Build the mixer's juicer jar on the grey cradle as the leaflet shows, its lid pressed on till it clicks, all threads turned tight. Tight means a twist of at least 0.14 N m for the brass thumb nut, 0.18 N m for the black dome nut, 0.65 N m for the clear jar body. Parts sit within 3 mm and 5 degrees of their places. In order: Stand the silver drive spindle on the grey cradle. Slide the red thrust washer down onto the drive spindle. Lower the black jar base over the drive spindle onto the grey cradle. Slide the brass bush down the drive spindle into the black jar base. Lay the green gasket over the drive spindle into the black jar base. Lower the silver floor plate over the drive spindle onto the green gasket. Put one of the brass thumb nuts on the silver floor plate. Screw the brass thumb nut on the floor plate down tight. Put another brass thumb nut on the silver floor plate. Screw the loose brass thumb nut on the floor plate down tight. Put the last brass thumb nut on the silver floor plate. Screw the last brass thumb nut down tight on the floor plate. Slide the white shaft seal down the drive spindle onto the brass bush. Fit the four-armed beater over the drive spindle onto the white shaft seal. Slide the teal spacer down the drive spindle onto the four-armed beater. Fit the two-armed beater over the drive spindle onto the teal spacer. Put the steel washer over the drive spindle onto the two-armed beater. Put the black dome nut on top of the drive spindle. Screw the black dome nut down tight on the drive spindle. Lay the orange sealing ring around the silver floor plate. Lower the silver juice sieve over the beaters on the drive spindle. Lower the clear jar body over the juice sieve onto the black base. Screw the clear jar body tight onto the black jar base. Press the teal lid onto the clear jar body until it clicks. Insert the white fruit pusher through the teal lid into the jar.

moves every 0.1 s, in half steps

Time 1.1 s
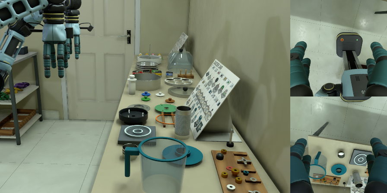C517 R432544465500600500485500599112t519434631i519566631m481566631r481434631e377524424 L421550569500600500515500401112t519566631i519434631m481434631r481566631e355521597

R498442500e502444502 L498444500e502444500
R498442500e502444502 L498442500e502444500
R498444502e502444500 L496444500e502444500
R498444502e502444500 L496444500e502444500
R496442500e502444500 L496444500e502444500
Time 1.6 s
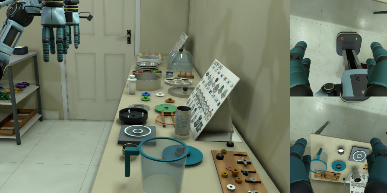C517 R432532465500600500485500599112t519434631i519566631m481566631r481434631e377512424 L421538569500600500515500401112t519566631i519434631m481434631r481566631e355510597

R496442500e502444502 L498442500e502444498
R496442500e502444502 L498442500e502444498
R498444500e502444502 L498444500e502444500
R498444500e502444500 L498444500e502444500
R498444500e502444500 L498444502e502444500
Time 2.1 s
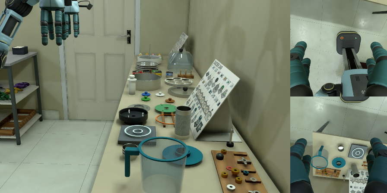C517 R432522465500600500485500599112t519434631i519566631m481566631r481434631e377501424 L421528569500600500515500401112t519566631i519434631m481434631r481566631e355498597

R498444500e502444500 L498444502e502444500
R498444500e502444502 L496442500e502444500
R496446500e502444500 L496446500e502444500
R496454500e500446496 L496454500e500446504
R496466500e500458494 L498466500e500456504
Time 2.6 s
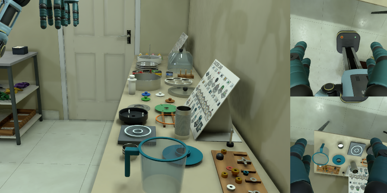C517 R432510465500600500485500599112t519434631i519566631m481566631r481434631e377490424 L421516569500600500515500401112t519566631i519434631m481434631r481566631e354487597

R498480500 L498480500
hold
hold
hold
hold
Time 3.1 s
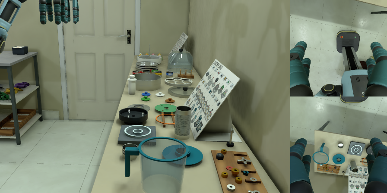C517 R432508465500600500485500599112t519434631i519566631m481566631r481434631e377486423 L421514569500600500515500401112t519566631i519434631m481434631r481566631e354484597

hold
R490512492 L488510510e497508520
R487528482 L479526521e491520542
R479550467 L465546537e484536571
R472566455 L452562548e477554591
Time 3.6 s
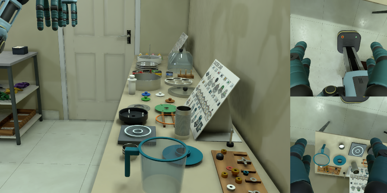C517 R430513462500600500485500599112t519434631i519566631m481566631r481434631e376488419 L418519572500600500515500401112t519566631i519434631m481434631r481566631e353486603

R466584443 L442578560e472576607
R460596435 L436588570e464588609
R458604431 L431594574e458600603
R458606429 L431596576e451606592
R457608426 L429596576
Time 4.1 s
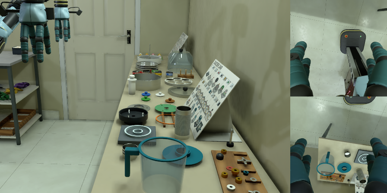C517 R423533448500600500485500599112t519434631i519566631m481566631r481434631e369501401 L405537587501600500515500401112t519566631i519434631m481434631r481566631e345504625

R457608426 L429598576
R458608429 L429598576
R460604433 L431594574
R468584447 L444576558
R477558463 L461552541
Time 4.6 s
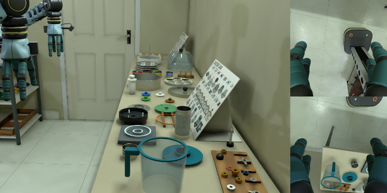C517 R416552435501600501485499599112t519434631i519566631m481566631r481434631e364527387 L393554600501600499515499401112t519566631i519434631m481434631r481566631e331527636

R485538475 L473536527
R489530482 L479528521
R489528484 L481524519
R489526482e492544496 L481524519
R487526480e484534495 L479524519
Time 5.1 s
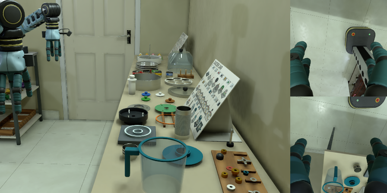C517 R414560431500600501485500599112t519434631i519566631m481566631r481434631e364540385 L389561605500600500515500401112t519566631i519434631m481434631r481566631e327537637

R485528477e474526493 L479526519
R481540469e456526492 L471538529e486522502
R477554461e444538494 L461552539e450564492
R477556459e444540496 L458552543e444564490
R479546467 L465544537e448556488
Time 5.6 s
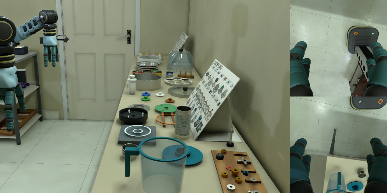C517 R410569424500600501485499599112t519434631i519566631m481566631r481434631e355547384 L382570612500600500515499401112t519566631i519434631m481434631r481566631e319547636

R483532477 L475532525e462532491
R489522484 L483520515
R494512490 L492510510
hold
hold
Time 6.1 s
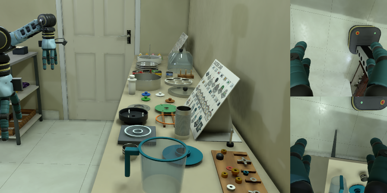C517 R408573422500600500485500599112t519434631i519566631m481566631r481434631e351551384 L380573615500600500515500401112t519566631i519434631m481434631r481566631e314551635

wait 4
R496498500 L496498498
hold
hold
L496500500
R498500500
hold
hold
B502499501
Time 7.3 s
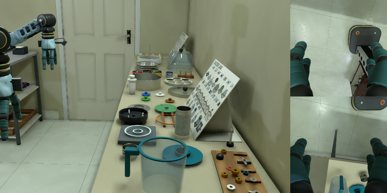C517 R408573422500600500485500599112t519434631i519566631m481566631r481434631e351551384 L379573615500600500515500401112t519566631i519434631m481434631r481566631e314551635

B508496505
B517491510
R504502498500500500500 B526486515
B535482520
B542479525
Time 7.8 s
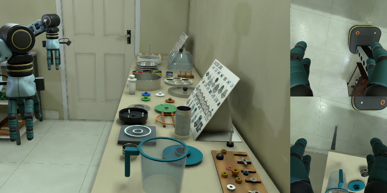C517 R426573422500600500480500598112t519434631i519566631m481566631r481434631e367551382 L387573613500600500520500402112t519566631i519434631m481434631r481566631e319551631

L504500498500500500500 B548476529
L502500500 B553473532
B558471534
B561470535
B562470536
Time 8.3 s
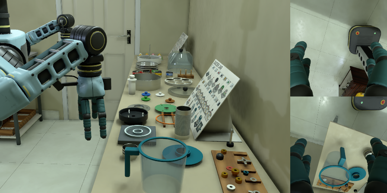C517 R469573426500600500468500595112t519434631i519566631m481566631r481434631e413551379 L406573611500600500532500405112t519566631i519434631m481434631r481566631e336551620

B561470537
B560471536
B557472533
B552474531
B547476528
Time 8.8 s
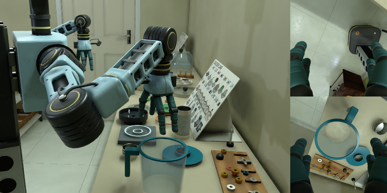C517 R511573436500600500456500590112t519434631i519566631m481566631r481434631e463551383 L426573611500600500544500410112t519566631i519434631m481434631r481566631e355551612

B540480524
B532484519
B524488514
B515492509
B506496504
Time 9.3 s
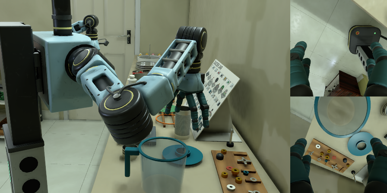C517 R529573442500600500451500587112t519434631i519566631m481566631r481434631e487552387 L434573613500600500549500413112t519566631i519434631m481434631r481566631e365552608

hold
hold
hold
hold
hold
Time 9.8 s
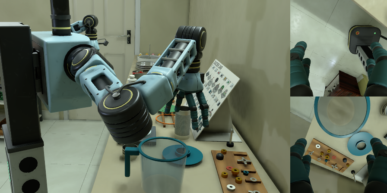C517 R529573442500600500451500587112t519434631i519566631m481566631r481434631e488551387 L434573613500600500549500413112t519566631i519434631m481434631r481566631e365551608

hold
hold
E499502
E489518
E474543
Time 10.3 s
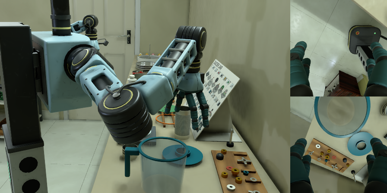C517 R529573442500600500451500587112t519434631i519566631m481566631r481434631e488551387 L434573612500600500549500413112t519566631i519434631m481434631r481566631e365551608

E462564
E460568
E471549
hold
hold
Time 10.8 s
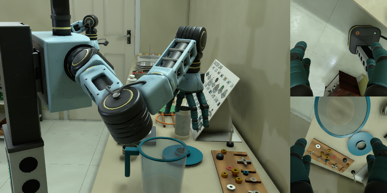C517 R529573442500600500451500587112t519434631i519566631m481566631r481434631e488551387 L434573612500600500549500413112t519566631i519434631m481434631r481566631e365551608

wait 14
R498500500
R500502502502500500500
R499504504504500501500
R500506508507500504500e505512505
R501508513511500504500e503518505
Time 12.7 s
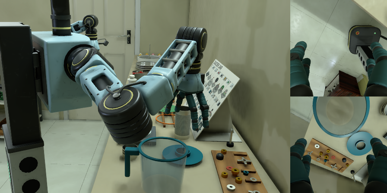C517 R529574443499600502451498587112t519434631i519566631m481566631r481434631e488552387 L434573612500600500549500413112t519566631i519434631m481434631r481566631e365551608

R504510519513500505500e509526508
R505514526517498508500e510528510
R505516532519496508500e514532513
R506516540521494509500e519534518
R506516548523494509500e522538521
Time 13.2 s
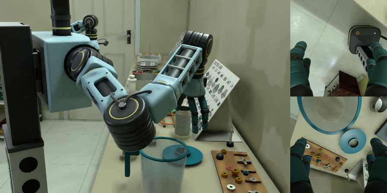C517 R530576448495599511451487586112t519434631i519566631m481566631r481434631e490557389 L434573612500600500549500413112t519566631i519434631m481434631r481566631e365551608

R506514557525492509500e529538529
R508512567527488510500e532540531
R506510577527484510500e541536539
R504506587525482509500e548534545
R502502595523478509500e555528551
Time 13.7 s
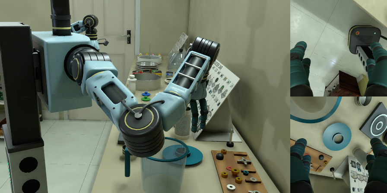C517 R531579461486595527446470578112t519434631i519566631m481566631r481434631e498564395 L434573612500600500549500413112t519566631i519434631m481434631r481566631e365551608

R499496600521476507500e559520558
R496492604517472506500e563510560
R494486605514472503500e564498563
R492484603508472500500e564484563
R490482596505472497500e562470562
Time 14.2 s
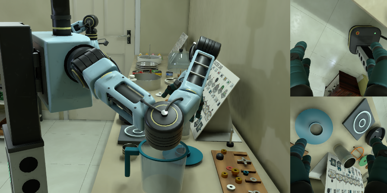C517 R531578484475591533434459562112t519434631i519566631m481566631r481434631e511565408 L434573612500600500549500413112t519566631i519434631m481434631r481566631e365551608

R489480590499472494500e559456558
R489480579496474491500e555444557
R491482570492476488500e549436556
R496484558489480485500e541430548
R503486546485484483500e534422542
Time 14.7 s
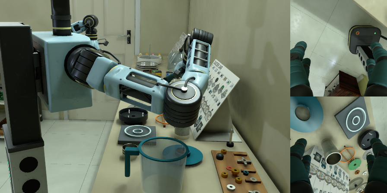C517 R529575500475594524421465551112t519434631i519566631m481566631r481434631e522555420 L434573613500600500549500413112t519566631i519434631m481434631r481566631e365551608

R509486535484488480500e527416536
R515486524482492480500e520418531
R519486514482496480500e513420527 Le498494500
R523486505482500480500e506426520
R527486498484502480500e501432515
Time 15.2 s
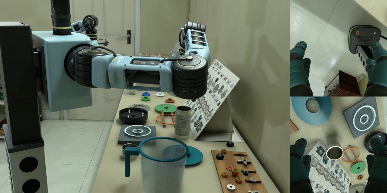C517 R532573505485598512415481549112t519434631i519566631m481566631r481434631e526539427 L434573613500600500549500413112t519566631i519434631m481434631r481566631e365551608

R528486492486504481500e497434514
R527486489487504483500e494444507
R525486487489506485500e494454507
R521488488490506488500e494462507
R516490491e495470505
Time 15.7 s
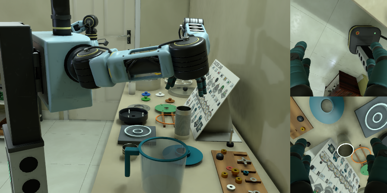C517 R538570503498600502415497553112t519434631i519566631m481566631r481434631e525528428 L434573613500600500549500413112t519566631i519434631m481434631r481566631e365551608

R509494494495502495500
hold
hold
hold
Rt500501500i500499500m500499500r500501500
R505502497502498498500t500512500i500488500m500488500r500512500
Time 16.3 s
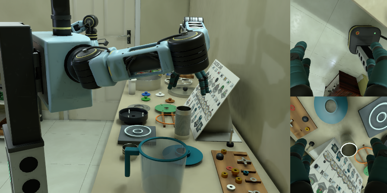C517 R540569503500600500415500553112t519434631i519566631m481566631r481434631e525525429 L434573613500600500549500413112t519566631i519434631m481434631r481566631e365551608

R509504496504496499500
R513504495505494497500t500511500i500489500m500489500r500511500
R515504495505492497500t500511499i500490499m500490499r500510499
R517504497505492497500t500511500i500489500m500489500r500511500
R517506497505492497500t500511500i500489500m500489500r500511500
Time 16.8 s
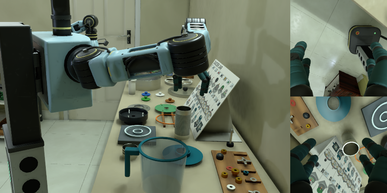C517 R543570502501600502413500550079t519453631i519549631m481549631r481451631e525526427 L434573613500600500549500413112t519566631i519434631m481434631r481566631e365551608

R521508496507492495500t500512500i500488500m500488500r500512500
R528508494507490495500t500512500i500489500m500489500r500511500
R532510495509488496500t500512500i500489500m500489500r500511500
R534510495509486496500t500512500i500488500m500488500r500512500
R534512495509486494500t500505500i500488500m500488500r500512500
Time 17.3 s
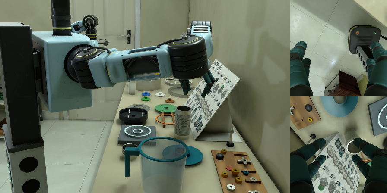C517 R548572502503600508410500543046t519471631i519533631m481533631r481467631e524528425 L434573613500600500549500413112t519566631i519434631m481434631r481566631e365551608

R534512493509486494500t500505500i500495500m500495500r500505500
R536512493511484494500t500504500i500494500m500494500r500506500
R538512494511484494500t500505499i500495499m500495499r500506499
R542514495513482495500t500509497i500485496m500485496r500515496
R544514493513482495500t500501500i500498500m500498500r500502500
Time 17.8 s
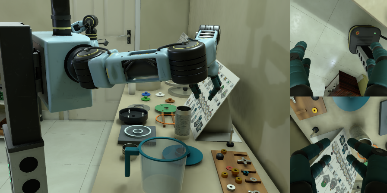C517 R555574502505599514406500534030t519478631i519524631m481524631r481477631e524531423 L434573613500600500549500413112t519566631i519434631m481434631r481566631e365551608

R544514493513482497500t500498501
R548516494513480495500
R572524491522472494500
R596536490528462494500r500498500
R612552493532458495500i500501500m500501500
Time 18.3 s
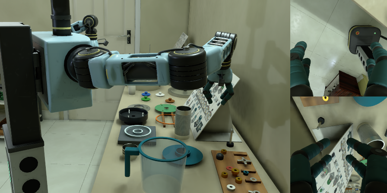C517 R567578501504596526402499519029t519477631i519522631m481522631r481478631e524535422 L434573613500600500549500413112t519566631i519434631m481434631r481566631e365551608

R609568499532458495500
R583580512526468495500
R555584520519478496500
R528574524
R512560521
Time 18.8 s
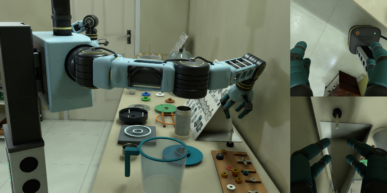C517 R585594504497590544400499494030t519477631i519523631m481523631r481477631e527543431 L434573613500600500549500413112t519566631i519434631m481434631r481566631e365551608

R503542517
R497528512
R499516506
hold
hold
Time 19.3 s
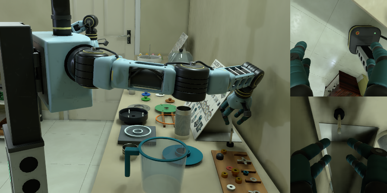C517 R586600506497590545400500493030t519477631i519523631m481523631r481477631e528545433 L434573613500600500549500413112t519566631i519434631m481434631r481566631e365551608

hold
hold
R495508497500498500500
R493518494
R495528495
R497532495
